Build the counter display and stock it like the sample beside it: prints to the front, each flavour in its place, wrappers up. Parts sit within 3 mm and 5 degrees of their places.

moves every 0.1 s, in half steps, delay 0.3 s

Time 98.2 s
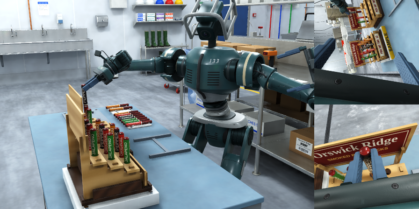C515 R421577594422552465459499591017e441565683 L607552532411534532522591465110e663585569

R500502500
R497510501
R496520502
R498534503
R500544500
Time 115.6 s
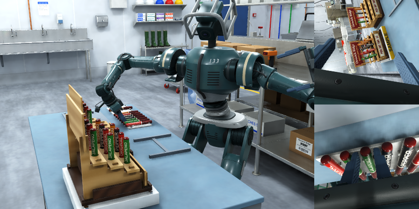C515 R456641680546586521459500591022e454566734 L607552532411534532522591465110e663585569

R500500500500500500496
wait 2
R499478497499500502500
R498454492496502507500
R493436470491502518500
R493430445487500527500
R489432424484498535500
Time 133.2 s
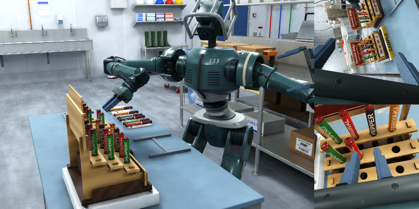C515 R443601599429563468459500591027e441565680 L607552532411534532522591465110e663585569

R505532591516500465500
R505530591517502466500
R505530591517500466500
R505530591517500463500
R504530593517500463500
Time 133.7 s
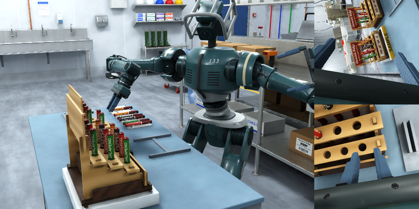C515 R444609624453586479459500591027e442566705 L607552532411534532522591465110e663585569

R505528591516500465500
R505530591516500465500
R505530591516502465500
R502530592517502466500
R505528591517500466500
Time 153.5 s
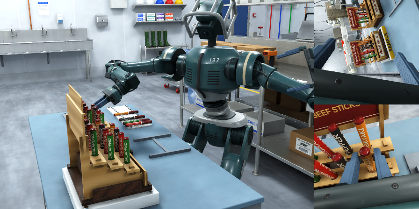C515 R427602609421550464459500591027e441572698 L607552532411534532522591465110e663584569

hold
hold
hold
R515486507
R527476517501500498500
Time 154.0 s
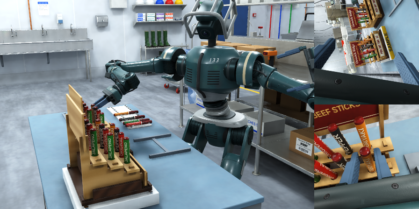C515 R427602609421550464459500591027e441572698 L607552532411534532522591465110e663584569

R536486533505500489500
R533506548511500476500e504482531
R531522558515500469500
R531532563516500465500
R531538563516500465500
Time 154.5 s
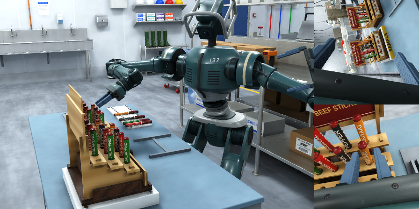C515 R433600614424555466459500591027e441570700 L607552532411534532522591465110e663584569

R528538563516502465500
R528536563516500465500
R528536563516500465500
R528538563516500465500
R528538563517500466500
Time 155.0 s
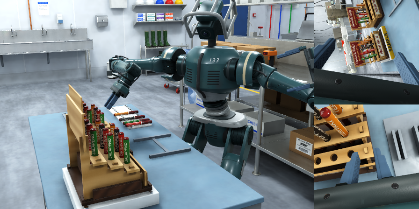C515 R441608631445580475459500591027e444568713 L607552532411534532522591465110e663584569

R528536563517500466500
R526536562517500463500
R525538564517500463500
R526538562516500465500
R528538563516500465500
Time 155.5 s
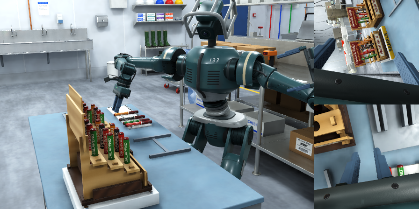C515 R448618647472595488459500591027e449566727 L607552532411534532522591465110e663584569

R526538562516500465500
R528538561516500465500
R525538557516500468500
R518534545513502473500
R514526530510500480500
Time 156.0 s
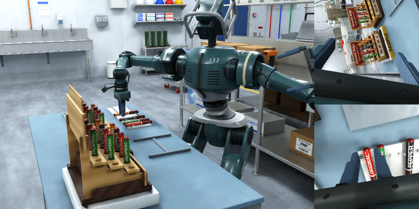C515 R455627663504600502459500591027e456564737 L607552532411534532522591465110e663584569

R507514514505500489500
R502506504
hold
R500500500
R500502500
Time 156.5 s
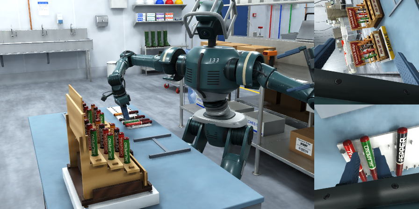C515 R459634672523597510460500591027e457563739 L607552532411534532522591465110e663584569

R500510500
R500520500502500501500
R500526500
R500528500
R500526500
R498522499499500502500
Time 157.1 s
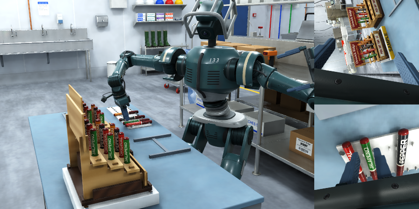C515 R459636672523597510460500591027e457563738 L607552532411534532522591465110e663584569

R500512500
R500504500
hold
hold
R500500500500500500487
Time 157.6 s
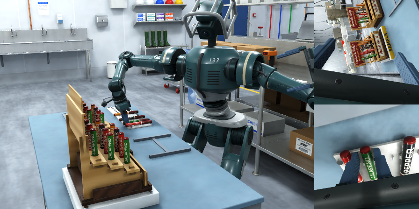C515 R459642672522597510460499591027e456564737 L607552532411534532522591465110e663584569

hold
hold
hold
hold
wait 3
R500500500500500500496
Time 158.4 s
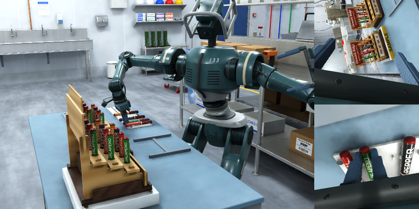C515 R459642672522597510460499591017e456564737 L607552532411534532522591465110e663584569

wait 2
R500480500
R499460494498500503500
R497444479493500515500
R494440461488500526500
R494440444487500532500
R494442432486500533500
R493446426486500533500
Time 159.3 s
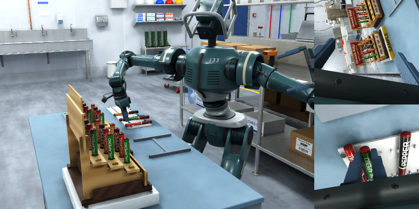C515 R459635670518598508460500591017e457563738 L607552533411534532522591465110e663584569

R494450425483500534500
R495452423483500534500e464508438
R495452423484500535500e461504427
R493454422486500533500e464504420
R493456422486500533500e468502413
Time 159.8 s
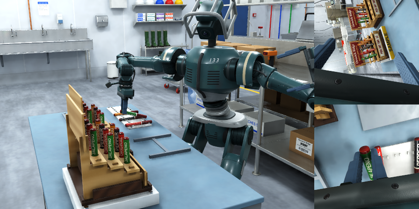C515 R457620653488599495460499591017e451565730 L607552532411534532522591465110e663584569

R494454420486500533500
R495454419484498535500
R495456419484498535500
R495458419484500535500
R497458420484500532500e498486408
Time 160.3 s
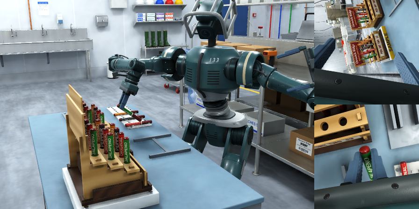C515 R455608633458589482460499592017e443566709 L607551532411534532522591465110e663584569

R498458418484500532500e504466412
R498458418484500535500e508456414
R497460417484500535500e517452415
R498464418484498535500e523444420
R499468416486498533500e533442419
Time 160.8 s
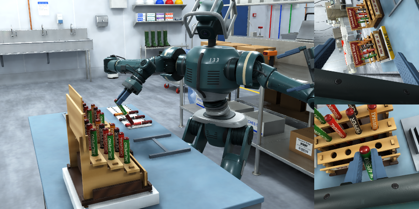C515 R454597611434569471459500591017e441563684 L607552532411534532522591465110e663585569

R500470415486498533500e538446420
R501482417484500532500e546452418
R500500438487500527500e541468433
R499512461490500520500e530482453
R499512483496498509500e514496478
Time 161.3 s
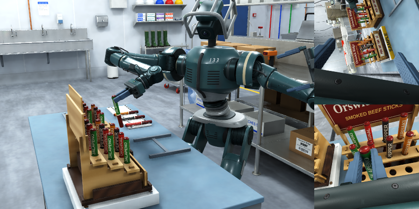C515 R453588589416540463459499591017e448549662 L607552532411534532522591465110e663584569

Re507494493
R502502501500500500500
hold
hold
R499510502
